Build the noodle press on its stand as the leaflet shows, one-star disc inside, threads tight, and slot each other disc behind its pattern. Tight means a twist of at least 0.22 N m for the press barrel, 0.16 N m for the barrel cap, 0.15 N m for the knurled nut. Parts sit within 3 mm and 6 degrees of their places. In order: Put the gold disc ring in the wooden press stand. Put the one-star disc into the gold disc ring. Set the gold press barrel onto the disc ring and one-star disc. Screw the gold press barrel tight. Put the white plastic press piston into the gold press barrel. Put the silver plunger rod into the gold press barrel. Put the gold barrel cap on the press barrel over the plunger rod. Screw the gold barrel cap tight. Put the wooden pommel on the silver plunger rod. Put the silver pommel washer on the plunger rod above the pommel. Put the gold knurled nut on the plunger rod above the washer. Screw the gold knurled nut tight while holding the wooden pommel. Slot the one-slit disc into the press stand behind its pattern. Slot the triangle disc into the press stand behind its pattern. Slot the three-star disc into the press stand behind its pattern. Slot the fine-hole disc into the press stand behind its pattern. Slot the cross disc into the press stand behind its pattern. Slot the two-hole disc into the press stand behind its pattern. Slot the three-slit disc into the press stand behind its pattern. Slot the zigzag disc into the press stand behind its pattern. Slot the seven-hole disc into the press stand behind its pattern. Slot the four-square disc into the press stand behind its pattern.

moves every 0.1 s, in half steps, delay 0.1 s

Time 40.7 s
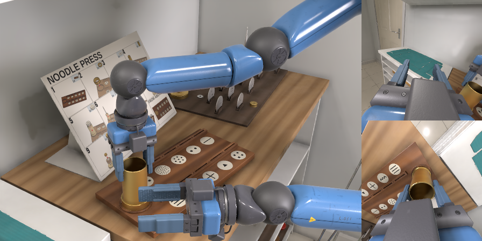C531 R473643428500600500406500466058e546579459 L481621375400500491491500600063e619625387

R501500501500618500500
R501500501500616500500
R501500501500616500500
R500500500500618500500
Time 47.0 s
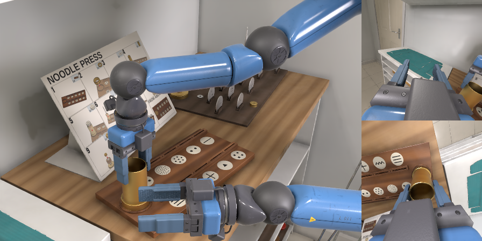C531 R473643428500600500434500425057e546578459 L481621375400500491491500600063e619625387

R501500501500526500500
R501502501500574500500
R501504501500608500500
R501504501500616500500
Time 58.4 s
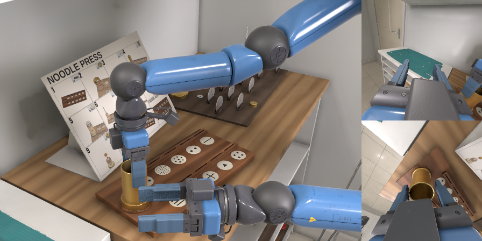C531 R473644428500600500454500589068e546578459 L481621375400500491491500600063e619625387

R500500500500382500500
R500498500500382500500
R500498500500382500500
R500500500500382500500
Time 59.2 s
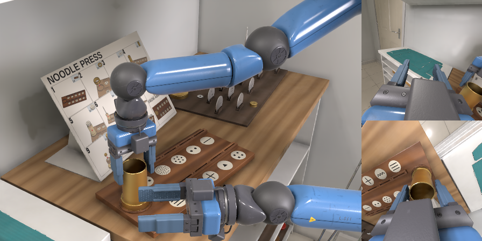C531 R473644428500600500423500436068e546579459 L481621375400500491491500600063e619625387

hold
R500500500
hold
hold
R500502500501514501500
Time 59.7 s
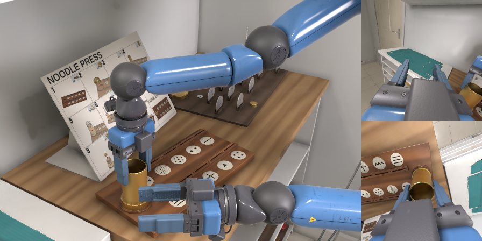C531 R473644427500600500434500425058e546578459 L481621375400500491491500600063e619625387

R500504500501554501500
R500504500500592500500
R501504501500606500500
R500506500500610500500
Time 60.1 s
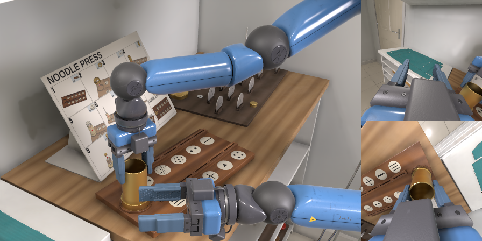C531 R473644428500600500416500446057e546578459 L481621375400500491491500600063e619625387

R500506500500610500500
R500508500500610500500
R500512500500610500500
R500516500500610500500
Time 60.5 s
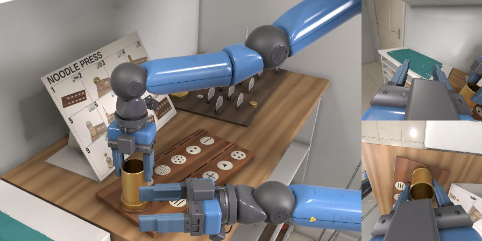C531 R473644428500600500406500534057e546578459 L481621375400500491491500600063e619625387

R500520500500610500500
R500524500500610500500
R501528501500608500500
R501532501500608497500
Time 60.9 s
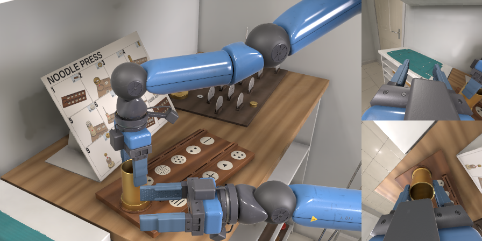C531 R473644427499600500462500592057e545577459 L482620376400499491491500600063e619625387

R501534501500610497500
R501534501500596497500
R501534501499554499500
R501534501499518499500
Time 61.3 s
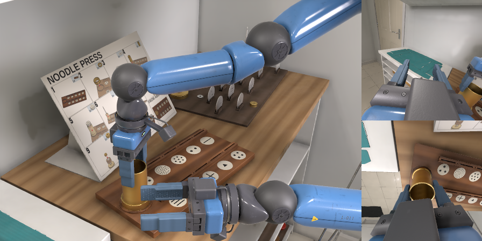C531 R473644427499600500537500593057e545576459 L482620376400499491491500600063e619625387

hold
hold
R501530501500550497500
R501530501499600499500
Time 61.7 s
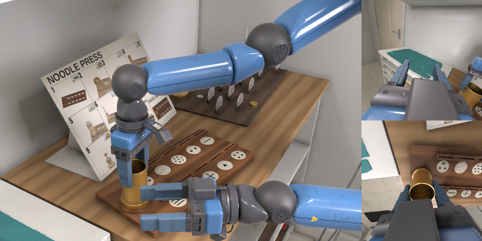C531 R473645427499600500545500590057e545577459 L482620375400499491491500600063e619625387

R501530501499618499500
R501530501499620499500
R501530501499618499500
R501528501499612499500
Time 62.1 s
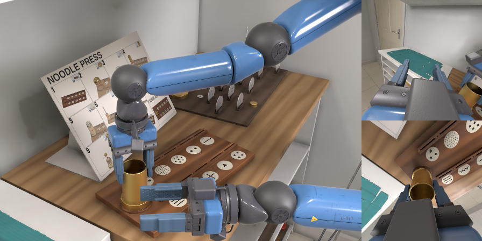C531 R473645427499600501592500540057e545576459 L482620375400499491491500600063e619625387

R496502499500496500500
hold
R496502499500478500500
R497504500
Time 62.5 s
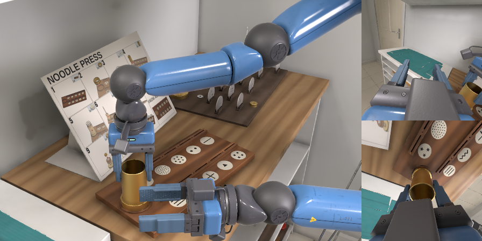C531 R473645427500600501600500509057e545576459 L481621375400500491491500600063e619625387

hold
R500500500500500500500
hold
hold
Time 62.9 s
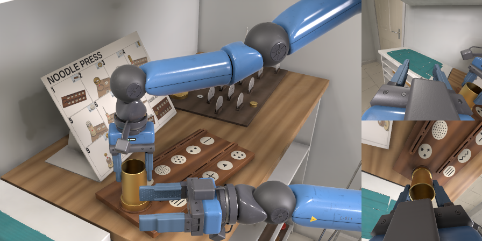C531 R473645427500600500599500511057e545577459 L481620375400500491491500600063e619625387

hold
hold
R500498500
hold
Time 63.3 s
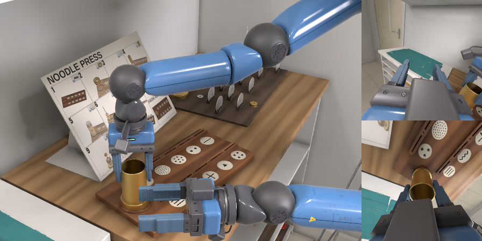C531 R473645427500600500599500511057e545577459 L481621375400500491491500600063e619625387

hold
hold
R500498500500500500515
hold
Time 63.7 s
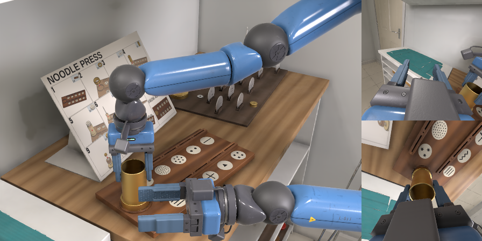C531 R473645427501600500599499510057e545577459 L481621375400500491491500600063e619625387

hold
hold
hold
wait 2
R503500500
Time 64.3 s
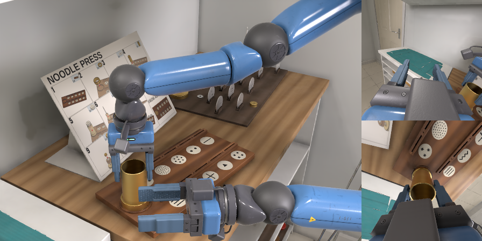C531 R472645427501600500599499510068e545576459 L481621375400500491491500600063e619625387

hold
hold
hold
hold
R499474501499500504500
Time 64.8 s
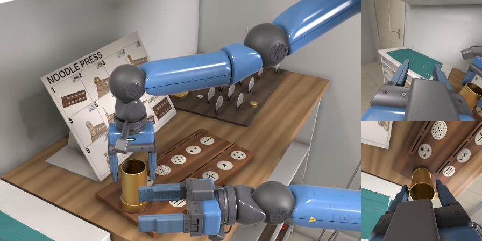C531 R473645427501600500599499510072e545577459 L481621375400500491491500600063e619625387

R496446502499500507500
R499436507496500510500
R504436517495502512500
R508444529496502510500
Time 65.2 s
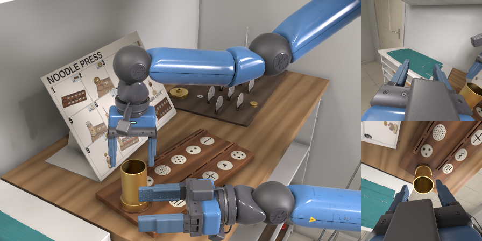C531 R472634428494600498599506510072e548582460 L481621375400500491491500600063e619625387

R512452538498502511500
R518464557499502513500
R526476578501504511500
R533494598501506511500
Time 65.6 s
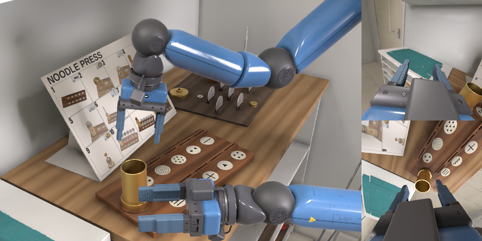C531 R476624438485599496598515508072e554593466 L481621375400500491491500600063e619625387

R538508610502506513500
R540516617505506513500
R540518620508506512500
R540518620510506509500
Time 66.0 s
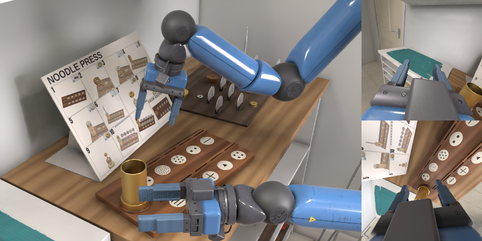C531 R484625462475597499597525504072e564607477 L481621376400500491491500600063e619625387

R543520620510508507500
R544520621510508504500
R544518621513508501497
R544518621513508498500
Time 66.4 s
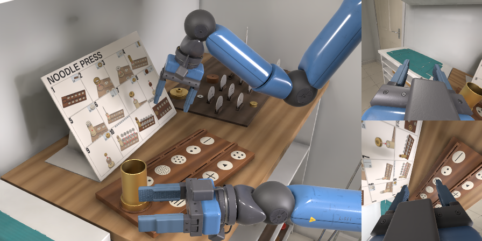C531 R492629485470595506595530502072e576616487 L481621375400500491491500600063e619625387

R544520621513508498500
R546520622513508495500
R547518621512508492500
R547518621511508488500
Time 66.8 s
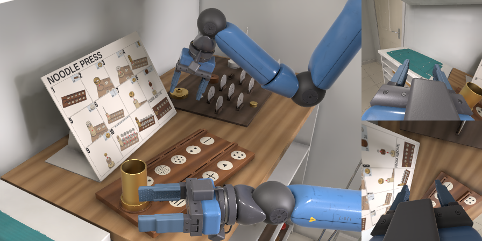C531 R502633511473595516596528499069e585620495 L481621375400500491491500600063e619625387

R547520618509508484500
R547520618506506484500
R547518618506506484500
R548518617505506486500
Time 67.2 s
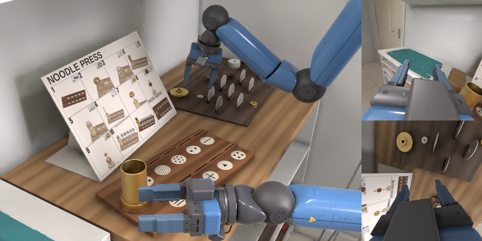C531 R513638540484596523598517495069e588620502 L481621375400500491491500600063e619625387

R548518617502506486500
R548518617502506486500
R547516615501506487497
R547516615499506489497
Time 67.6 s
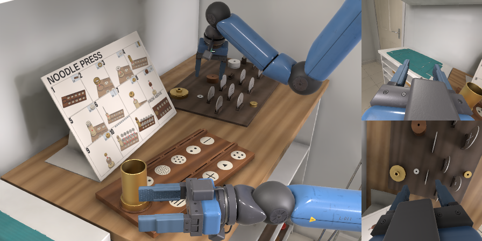C531 R524642566496597525599507491069e588619511 L481621375400500491491500600063e619625387

R548518617498506490497
R545518617500504492500
R545516617501504493500
R544516615503506497500
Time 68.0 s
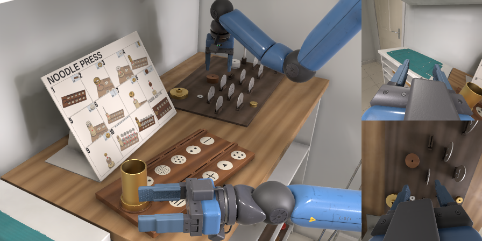C531 R534646591504597523599499487066e586615523 L481621375400500491491500600063e619625387

R542516617506506500500
R544516618507504501500
R544516618507504501500
R542516617506504500500
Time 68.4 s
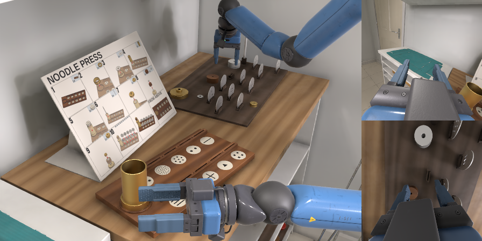C531 R543649614505597525599499483066e587608536 L481621375400500491491500600063e619625387

R541516616506504500500
R539514609506504503500
R534514593506504503500
R521518563
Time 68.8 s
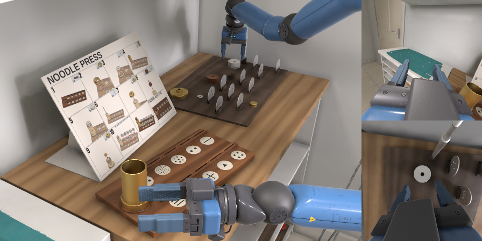C531 R553654641506596529598500480066e587596552 L481621376400500491491500600063e619625387

R508520529
R500514508503500500500
hold
hold
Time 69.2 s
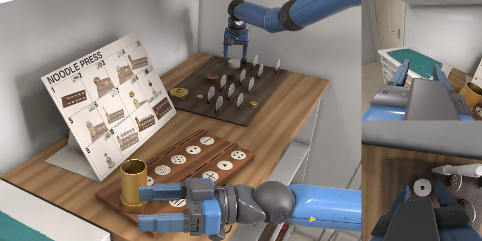C531 R556657647506595530598500479066e587587559 L481621375400500491491500600063e619625387

hold
hold
R501500501
hold
hold
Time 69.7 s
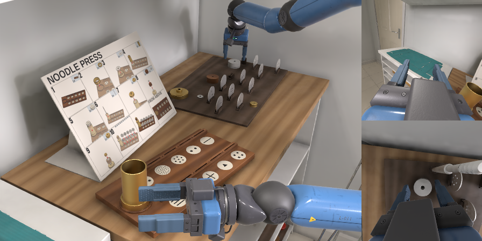C531 R555657647506595530598500479066e587587559 L481621375400500491491500600063e619625387

hold
R500508500
R500518500
R500520500
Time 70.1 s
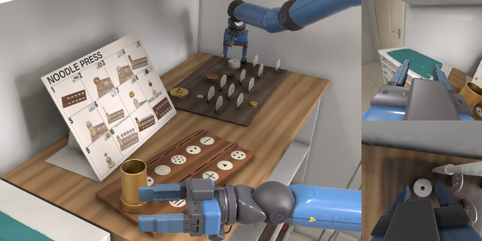C531 R555658647506595530598500479066e587587559 L481621375400500491491500600063e619625387

R500518500500500500474
R500510500
hold
hold
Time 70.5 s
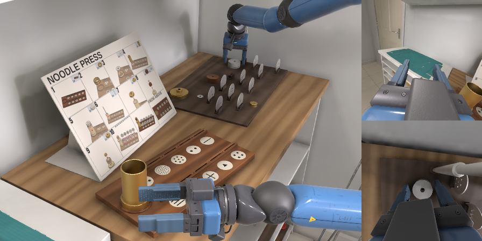C531 R555662647506595530598500479066e586585560 L481621375400500491491500600063e619625387

hold
hold
hold
hold
hold
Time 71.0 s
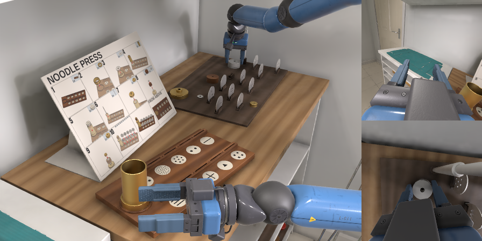C531 R555662647506595530598500479050e586585560 L481621375400500491491500600063e619625387

hold
R495480487
R489460474500498500500
R480460447500492500500
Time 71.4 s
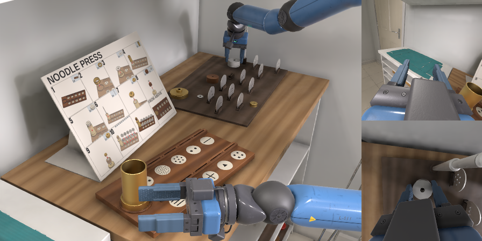C531 R555659646506595530598500479050e586587559 L481621376400500491491500600063e619625387

R471466422500488500500
R466472407500488500500
R460470396499486501500
R455468389497484500500
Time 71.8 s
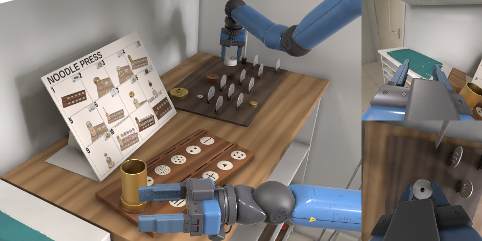C531 R548651629503595531599501487050e588603545 L481621375400500491491500600063e619625387

R455468386499484499500
R456468385500484500500
R456466385500484500500
R456466385500484500500
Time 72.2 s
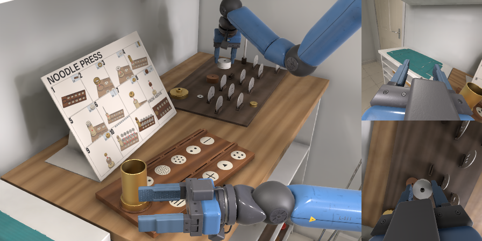C531 R539644604499595532600501500050e589613529 L481621375400500491491500600063e619625387

R455466386500484500500
R455468386500482500500
R455470383500482500500
R455472383500484503500
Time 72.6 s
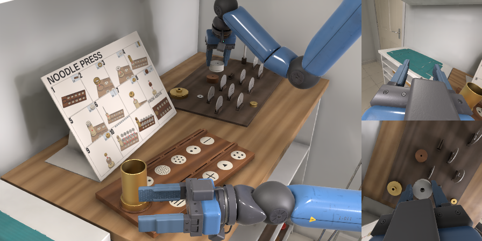C531 R529637579495595532599501513050e588617517 L481621375400500491491500600063e619625387

R455474383502484504500
R453476385505484507500
R452476383508484510500
R452478383506484511500
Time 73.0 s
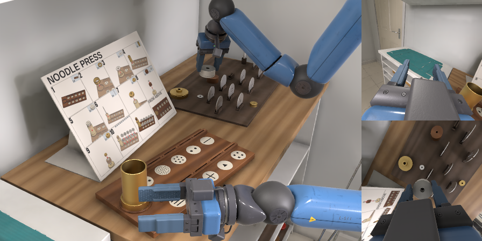C531 R519632554487593534597504524050e588620507 L481621375400500491491500600063e619625387

R452482383505482510500
R453486385503482508500
R453486382502484507500
R453488382502484507500
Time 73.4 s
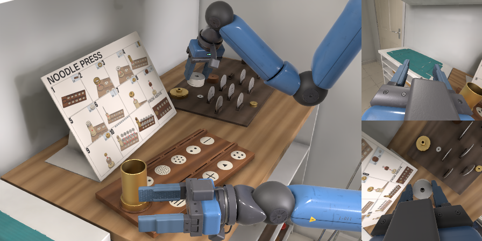C531 R509628528476590536592510537050e587621498 L481621375400500491491500600063e619625387

R455490383502484504500
R455492383500484500500
R456494382500484497500
R456498382501484496500
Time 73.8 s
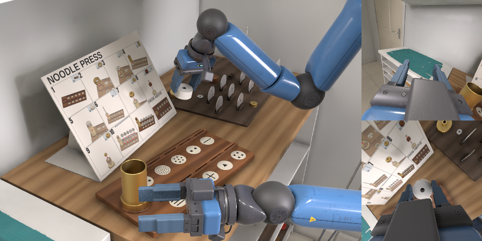C531 R499626502471590534587511548050e583619489 L481621375400500491491500600063e619625387

R456500382503484494500
R456500382502484491500
R458502383504484490500
R459502382504484490500
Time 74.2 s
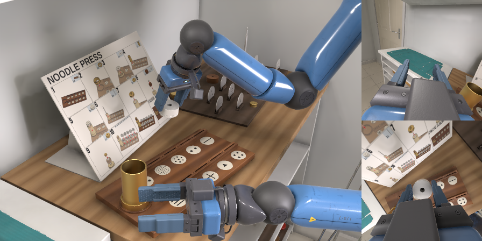C531 R489626476472590533582504558050e573613479 L481621375400500491491500600063e619625387

R458502383505484491500
R458502383505484494500
R456500382504484498500
R455500386503484500500
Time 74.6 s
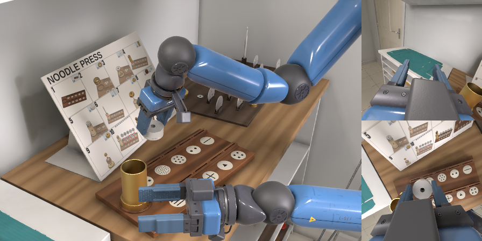C531 R481627454474590534575497566050e564603465 L481621375400500491491500600063e619625387

R460500396501484501500
R466504415501488501500
R479516449501492501500
R490520478
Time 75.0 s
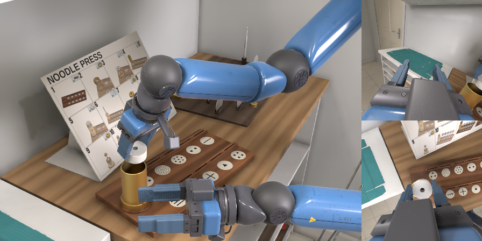C531 R472627431471589534568495573050e557589452 L481621375400500491491500600063e619625387

R496512496
hold
hold
hold
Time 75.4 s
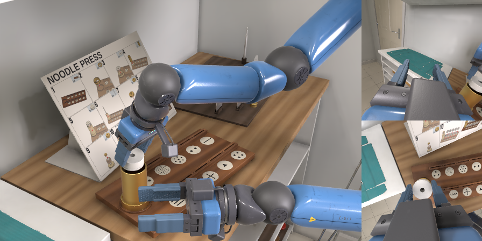C531 R471630428470589533567495574050e556587451 L481621375400500491491500600063e619625387

hold
hold
hold
hold
R501502501500502500500
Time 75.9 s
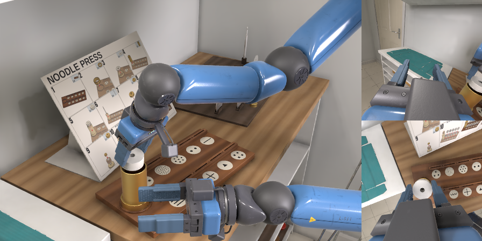C531 R471630428470589533567495574050e556587451 L481621375400500491491500600063e619625387

R503508500500504500500
R504508498499510501500
R504506498497518503500
R504506498496522502500
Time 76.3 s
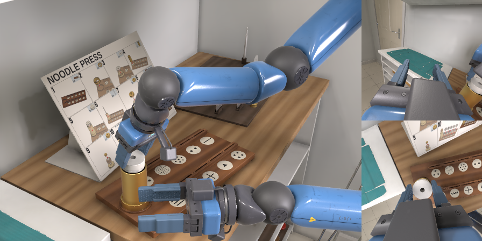C531 R472632428471589534571496570050e556587451 L481621375400500491491500600063e619625387

R501504499493522499500
R500502500490520496500
R501504501486520495500
R501506501486518495500
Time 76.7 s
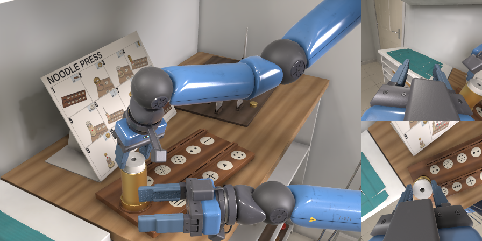C531 R472633428477591534580498559050e553583450 L481621375400500491491500600063e619625387

R500506503487516494500
R500508503491512495500
R500510503494508497500
R499506501497504500500
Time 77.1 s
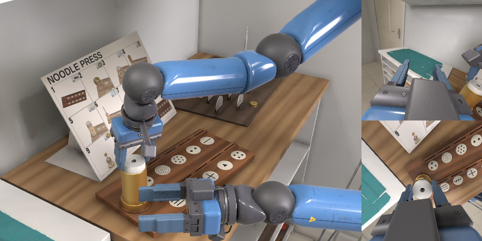C531 R472635429485595527587500549050e551580452 L481621375400500491491500600063e619625387

hold
hold
R501498501500500500515
hold
hold
